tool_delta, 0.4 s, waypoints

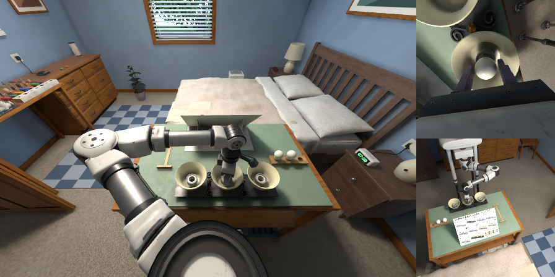R 82 531 314, 0 100 0, -20 0 -98, 53. Base. Head 0 45. Camera 659, 0 71 71, 100 0 0

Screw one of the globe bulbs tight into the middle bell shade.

R500500500500500394500 B500500500
